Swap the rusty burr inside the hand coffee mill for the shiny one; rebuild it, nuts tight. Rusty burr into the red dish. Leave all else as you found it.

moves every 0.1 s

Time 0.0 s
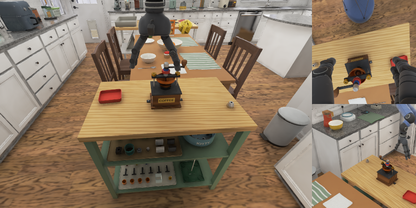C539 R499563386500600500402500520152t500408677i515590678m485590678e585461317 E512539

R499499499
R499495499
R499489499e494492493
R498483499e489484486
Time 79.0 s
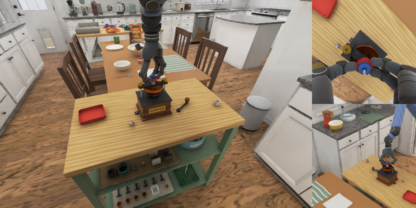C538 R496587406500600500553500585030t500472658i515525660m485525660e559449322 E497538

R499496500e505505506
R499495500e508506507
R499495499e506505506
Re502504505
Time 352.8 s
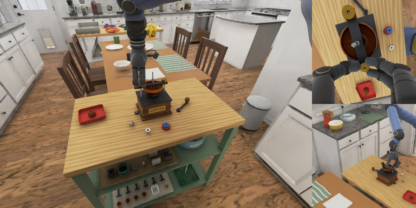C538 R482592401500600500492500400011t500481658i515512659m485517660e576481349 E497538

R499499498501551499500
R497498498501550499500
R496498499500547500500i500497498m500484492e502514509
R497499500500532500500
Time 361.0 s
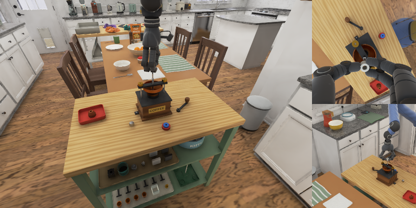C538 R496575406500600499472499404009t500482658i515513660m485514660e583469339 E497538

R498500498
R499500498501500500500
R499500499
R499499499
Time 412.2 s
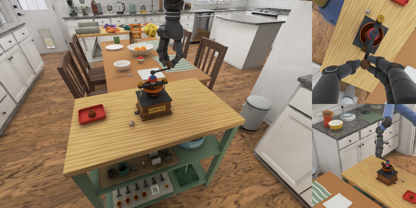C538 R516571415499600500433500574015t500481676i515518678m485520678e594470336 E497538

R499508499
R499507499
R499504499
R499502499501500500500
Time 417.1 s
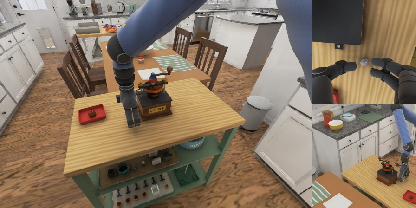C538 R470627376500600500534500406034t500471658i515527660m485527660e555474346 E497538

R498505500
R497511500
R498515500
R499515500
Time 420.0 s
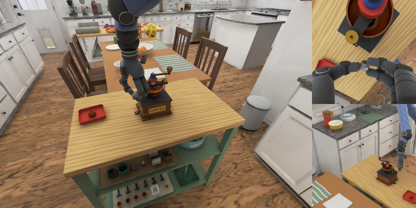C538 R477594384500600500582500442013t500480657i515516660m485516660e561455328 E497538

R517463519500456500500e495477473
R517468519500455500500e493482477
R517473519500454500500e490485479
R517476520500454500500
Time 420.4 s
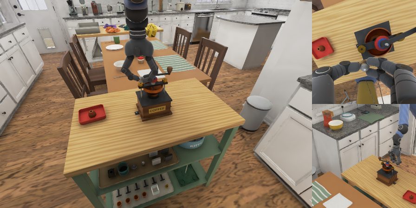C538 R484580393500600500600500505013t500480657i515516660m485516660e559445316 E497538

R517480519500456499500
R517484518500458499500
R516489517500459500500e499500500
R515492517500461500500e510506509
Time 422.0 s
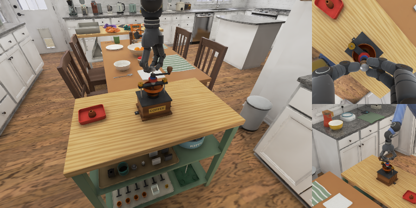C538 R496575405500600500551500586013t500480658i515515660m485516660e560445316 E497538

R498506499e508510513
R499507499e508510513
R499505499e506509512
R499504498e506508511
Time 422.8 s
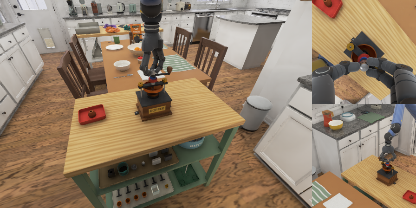C538 R496579405500600500551500586014t500479658i515515660m485516660e565450321 E497538

R498500498500522500500t500515492i500487492m500485491
R498500498500536500500i500486492
R498500498500547500500
R498500498500552500500m500484491
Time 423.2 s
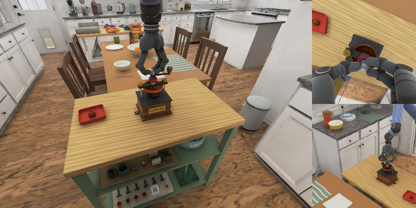C538 R496579405500600501586499551013t500480658i515515660m485516660e571454326 E497538

R498500498500553500500
R498500498500553500500
R498500498500553500500
R498500498500553500500e512518515
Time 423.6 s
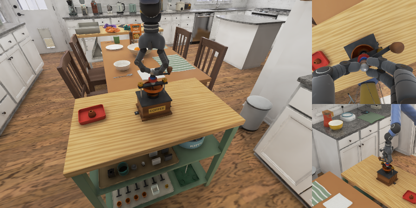C538 R496579405501600500597500476013t500480658i515515660m485516660e577461333 E497538

R498500498500553500500
R498500498500552500500
R498500498501552500500e511517514
R498500497501551500500
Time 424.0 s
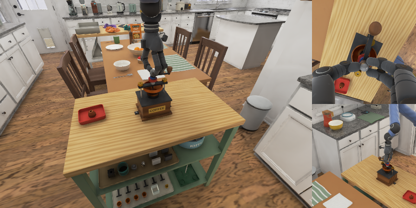C538 R496579405500600500553500415013t500480658i515515660m485516660e581468338 E497538

R497500498500551500500
R497500498500551500500e507517512
R497500498501550500500
R497500498501550500500
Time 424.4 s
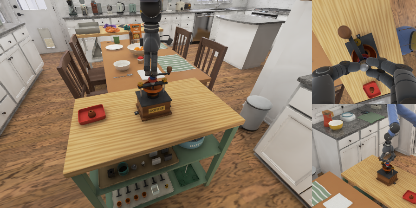C538 R496579405500600500482500402013t500480658i515515660m485516660e585474342 E497538

R497500498500551500500e505515510
R497500498500551499500
R497500498500551499500
R497500498501550500500e504514510
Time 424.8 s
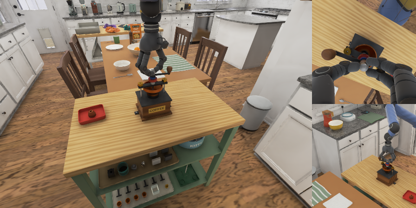C538 R496579405500600500419500441013t500479658i515514660m485515660e587480346 E497538

R498500498501549500500
R498500498500547499500
R498500498500545499500e498505504
R498500498500544499500e498502502
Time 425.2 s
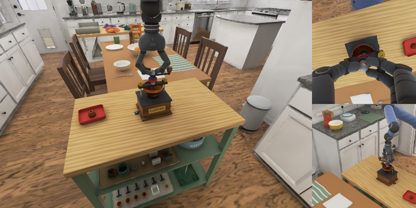C538 R496579405500600500400500506013t500479658i515514660m485515660e589483348 E497538

R498500498500544499500e497498499
R498500498500546500500e497497498
R498500498500549499500
R498500498500549499500e499507505
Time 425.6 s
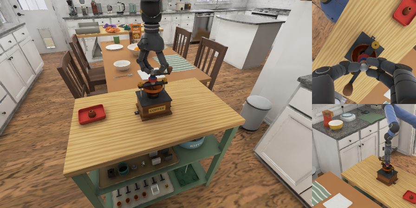C538 R496579405500600500426500568013t500479658i515514660m485516660e588483348 E497538

R498500498500547499500e497497499
R498500498500543500500e498497499
R498500498500529500500
hold
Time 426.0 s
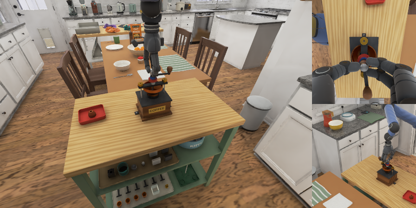C538 R496579405500600500476500597013t500479658i515514660m485516660e589482348 E497538

hold
hold
R498500498500499499500t500509496i500493496m500491495e496498499
R498500498500497499500t500501500i500499500m500499500e495494497
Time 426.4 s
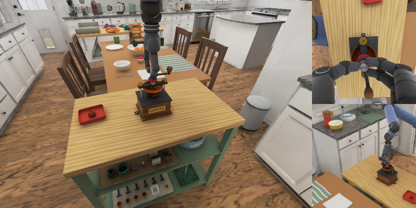C538 R496579405500600501477499597013t500479658i515515660m485516660e588482347 E497538

R498500498499496500500t500499500i500501500m500501500e495492496
R498500498499494500500t500497500i500503500m500503500e496493496
R498500499500490500500t500496500i500504500m500503500e498500501
R499500499500484500500i500503500m500503500
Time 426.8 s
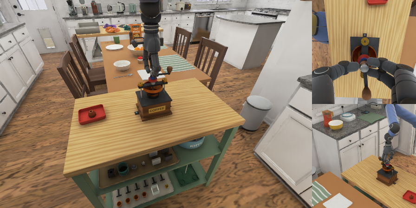C538 R495579405500600500467500594019t500476658i515517660m485519661e587479346 E497538

R500499499500471500500t500499500
R500498499500458500500t500501500i500503500m500502500
R500498499500451500500e494489493
R499498499500450500500
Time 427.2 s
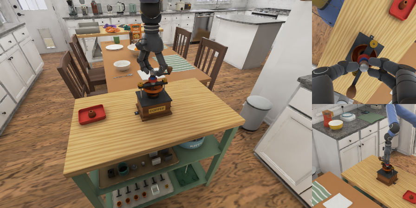C538 R496580405500600500422500563022t500476658i515521660m485521661e586476344 E497538

R499498499500450500500e493488491
R500499499500450500500
R500498499500450500500e492487491
R499498500500450500500
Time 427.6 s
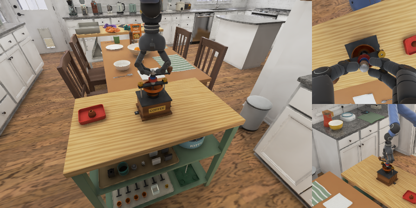C538 R496579405500600500400500493023t500476658i515521660m485521661e583470339 E497538

R499498500500450500500e491487491
R499499500500450500500
R499498499500450500500e490487490
R498499499500449500500
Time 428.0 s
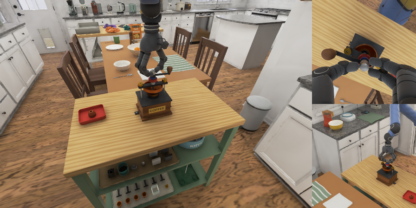C538 R496580406500600500432500427023t500476658i515521660m485521661e578464335 E497538

R499498499500448501500e488486489
R499499499500448500500
R499498499500448500500
R498498499500448500500e486488488
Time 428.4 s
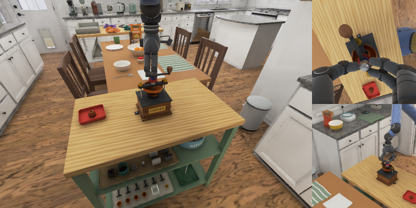C538 R496580406501600500502500400023t500476658i515521660m485521661e573457329 E497538

R498498499500448501500
R499498499500447501500e483487487
R499498499500446500500
R498498498500445500500
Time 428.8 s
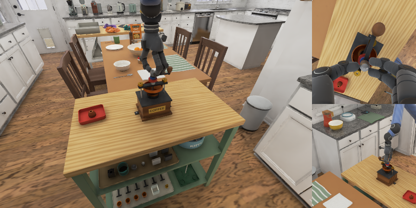C538 R495579406500600500573500431023t500476658i515521660m485521661e565451323 E497538

R498499498500445500500
R499499498500448501500
R499499498500450501500
R500498498500452500500e494498497
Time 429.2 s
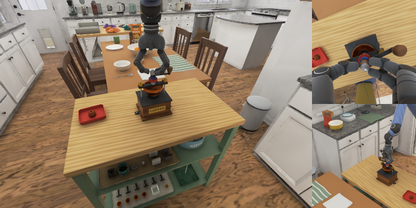C538 R495579405500600500600500503023t500476658i515521660m485521661e558446317 E497538

R499498498500453500500e500502502
R499499499500452500500e502503503
R500499499500452500500e501502503
R499499498500453500500e501501503
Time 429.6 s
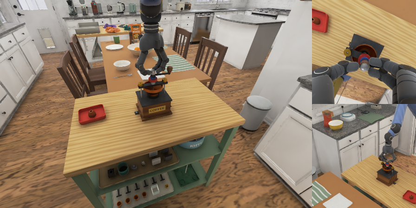C538 R496579405500600500574500568023t500476658i515521660m485521661e558446317 E497538

R499499498500468500500
R499499499500487500500
R499498499
hold
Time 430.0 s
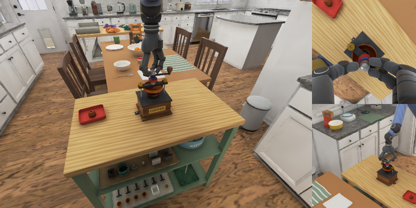C538 R496579405500600500551500586023t500476658i515521660m485521661e558446316 E497538

Rt500503500i500497500m500497499
R499499499500502500500t500506500i500495500m500494499e504505506
R499499499500503500500i500495500e508507509
R499499499500504500500i500496500m500499500e509508510
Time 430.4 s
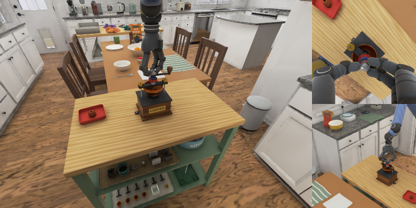C538 R496579405500600500554500584015t500480659i515518660m485518660e560447318 E497538

R499499499500505500500t500503498i500497498m500496498e509508510
R499499499500509500500t500510494i500492495m500491495e512510513
R499499499500514500500t500512492i500490494m500489494
R499499499500528500500t500509494i500492495m500491495
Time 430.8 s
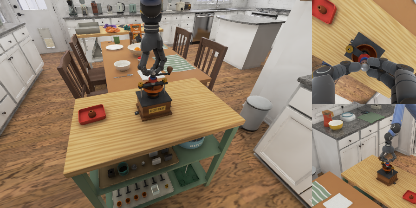C538 R495579405500600500568500574014t500481657i515517660m485518660e565449321 E497538

R498499499500544499500t500509495i500491495m500491495
R499499499500552500500t500510494i500490494m500489494
R499499499500553500500t500512494i500489494m500488494
R499499499500552500500
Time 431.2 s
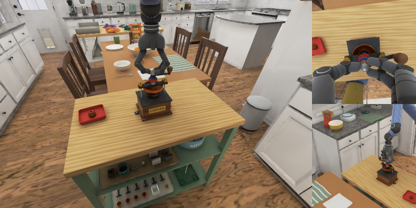C538 R495579405500600500600500507013t500481657i515517660m485517660e572455327 E497538

R499499499500552500500
R499499499500552500500
R499499499500552500500e510516514
R499499498500553499500
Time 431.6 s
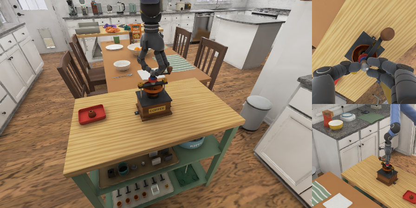C538 R495579406500600500582500442013t500481657i515517660m485517660e577462333 E497538

R499499498500553499500
R499499498500552500500t500511494i500490494m500490494
R500499498501551500500e510517513
R499499498501550500500m500490495
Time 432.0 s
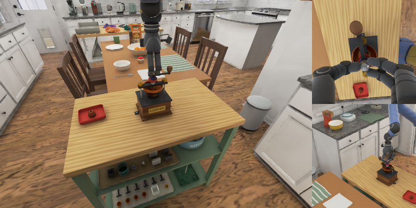C538 R496579406500600500508500400013t500481657i515517660m485517660e582468338 E497538

R499499497500550500500t500510495
R499499497500549500500e506515511
R499499497500550499500i500491495
R498499497500550499500
